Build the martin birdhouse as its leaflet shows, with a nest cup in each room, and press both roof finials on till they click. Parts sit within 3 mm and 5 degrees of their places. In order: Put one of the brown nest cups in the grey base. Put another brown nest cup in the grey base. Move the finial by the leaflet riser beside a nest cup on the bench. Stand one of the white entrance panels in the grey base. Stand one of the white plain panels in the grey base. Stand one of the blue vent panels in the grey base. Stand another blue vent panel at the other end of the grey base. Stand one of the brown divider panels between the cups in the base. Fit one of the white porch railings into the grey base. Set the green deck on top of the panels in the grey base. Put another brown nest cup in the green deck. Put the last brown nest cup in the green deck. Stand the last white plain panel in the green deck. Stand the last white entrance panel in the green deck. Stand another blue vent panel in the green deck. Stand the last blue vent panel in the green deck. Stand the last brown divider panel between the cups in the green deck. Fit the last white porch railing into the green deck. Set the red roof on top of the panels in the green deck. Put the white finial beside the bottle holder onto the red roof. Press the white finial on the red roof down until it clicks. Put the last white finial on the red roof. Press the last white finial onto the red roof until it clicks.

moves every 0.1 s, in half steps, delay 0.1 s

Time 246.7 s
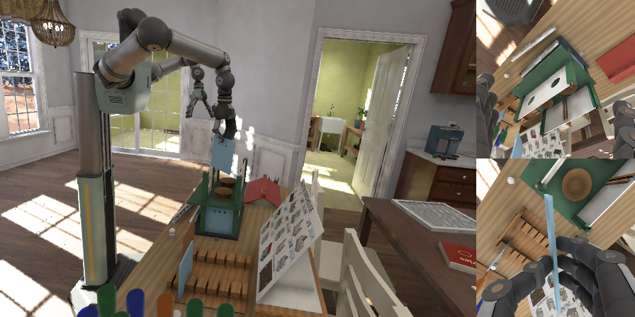C515 R489549529504600503573495568000t500490644i523508646m500507647r477507646e431461483 L449543633514597478581502559126t500576645i523426647m500426647r477426647e408462715

R511466617502466499500e542476585
R511468617502468499500e539478588
R511470617502470499500e535480596
R511474617502470499500
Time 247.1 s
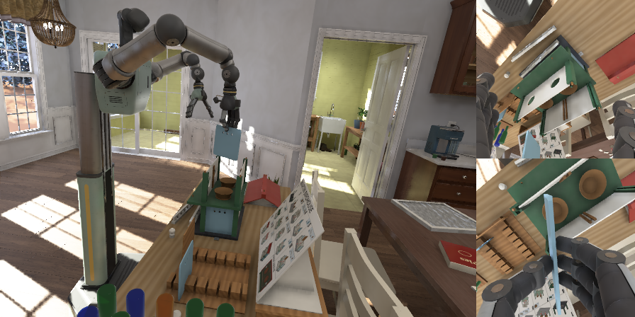C515 R492542555503600505554494584000t500490644i523508646m500507647r477507646e439455502 L449543633514597478581502559126t500576645i523426647m500426647r477426647e408462715

R510480620502470499500
R510484620502472499500
R510492620501474497500e518500613
R512500619501474497500e510506615
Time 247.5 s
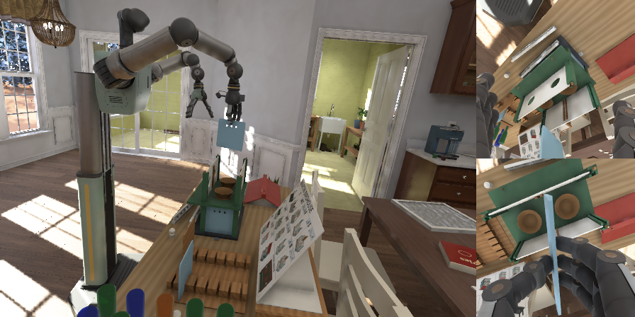C515 R496538581502600506535494594000t500490644i523508646m500507647r477507646e445454525 L449543633514597478581502559126t500576645i523426647m500426647r477426647e408462715

R510514615502476499500e509520616
R508530608502478499500e506534611
R506556585501480497500e510550586
R504574558503482497500
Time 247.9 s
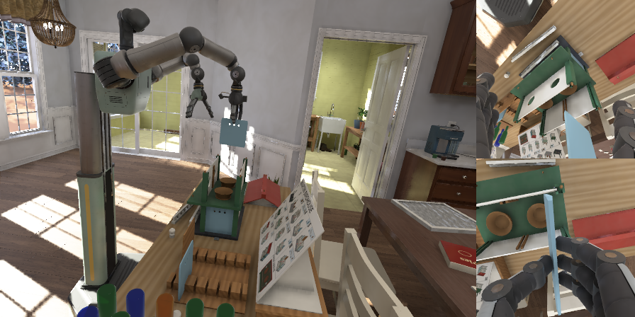C515 R498543606501600507517493598000t500490644i523508646m500507647r477507646e446461548 L449543634514597478581502559126t500576645i523426647m500426647r477426647e408462715

R501568527
R499552503502496499500
R498526494
hold
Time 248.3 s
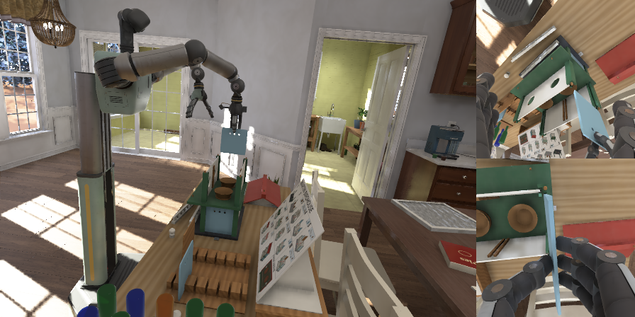C515 R500557612501600508510492599000t500490644i523508646m500507647r477507646e449468551 L449543633514597478581502559126t500576645i523426647m500426647r477426647e409461714

hold
hold
hold
hold
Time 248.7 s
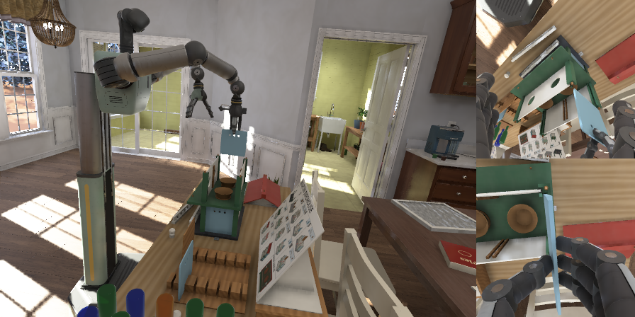C515 R499557612502600508510492599000t500490644i523508646m500507647r477507646e449468551 L449543634514597478581502559126t500576645i523426647m500426647r477426647e408462715

R498500494
R498500490
hold
hold
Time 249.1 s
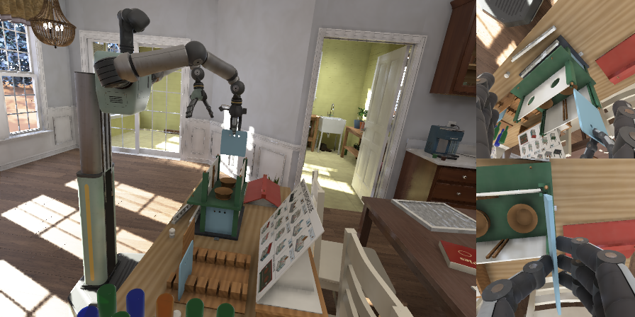C515 R500557611502600508510492599000t500490644i523508646m500507647r477507646e449468550 L449543633514597478581502559126t500576645i523426647m500426647r477426647e408462715

hold
R497500497
R494504496502500499500
R493508494506500500500
R493510494
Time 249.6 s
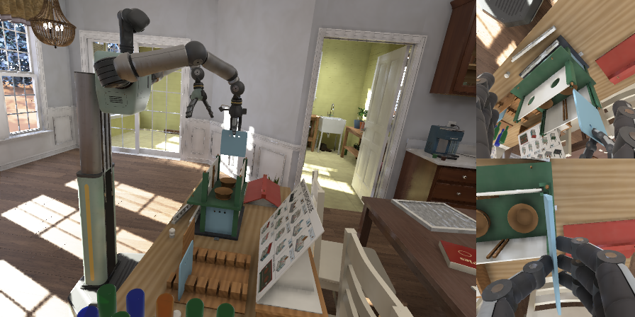C515 R499558611502600509510491599000t500490644i523508646m500507647r477507646e450469548 L449543634514597478581502559126t500576645i523426647m500426647r477426647e408462715

R496508495
R495508498502500499500
R496510500
R496510500
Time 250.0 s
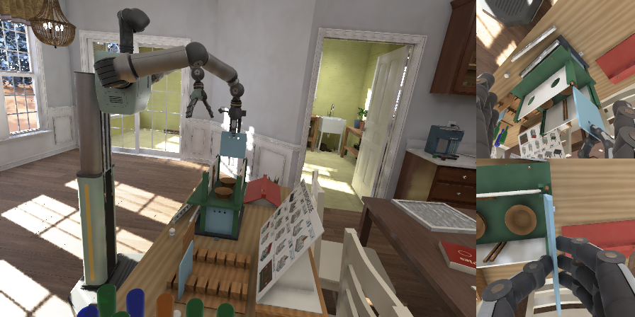C515 R499561611502599511510489599000t500490644i523508646m500507647r477507646e450470547 L449543633514597478581502559126t500576645i523426647m500426647r477426647e408462715

R497508497
hold
hold
R497498497t500524487m500483491
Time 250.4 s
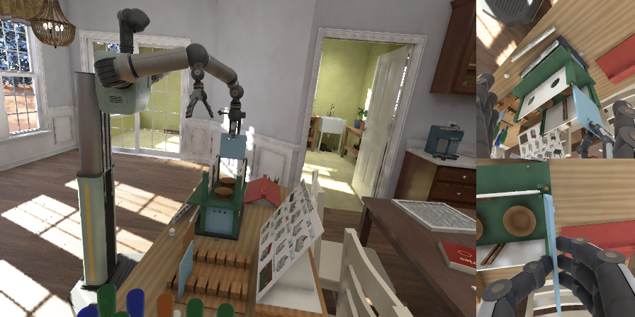C515 R499562611502599511510489599000t500490644i523508646m500507647r477507646e451471546 L449543633514597478581502559126t500576645i523426647m500426647r477426647e408462715

hold
hold
hold
R497498499
R496498500
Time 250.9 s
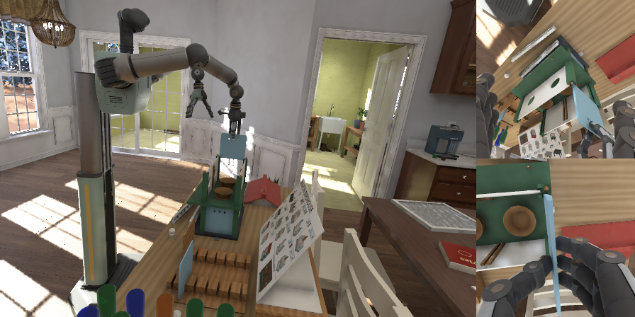C515 R499562611502599511510489599000t500490645i523507646m500507647r477507646e451471547 L449543633514597478581502559126t500576645i523426647m500426647r477426647e408462715

hold
hold
R497502497
R499524496
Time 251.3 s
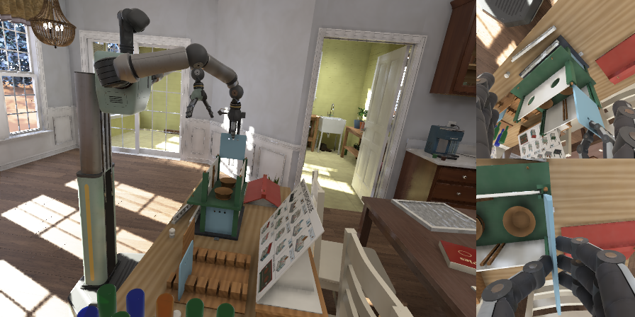C515 R499562611502599511510489599000t500490645i523507646m500507647r477507646e451471547 L449543633514597478581502559126t500576645i523426647m500426647r477426647e408462715

R499552496
R499574496
R499584496502500499500
R496588495
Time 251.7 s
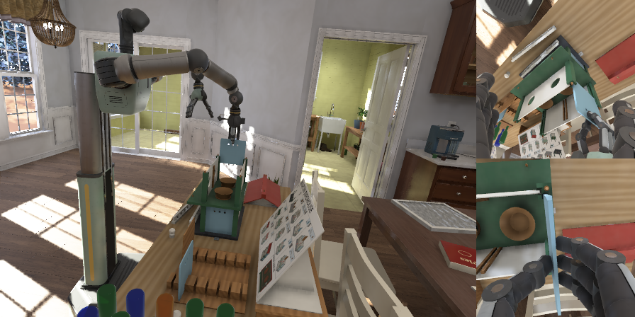C515 R499575611502599511510489599000t500490645i523507646m500507647r477507646e453481547 L449543633514597478581502559126t500576645i523426647m500426647r477426647e408462715

R496584495e505552513
R497570497
R497552497
R497536497
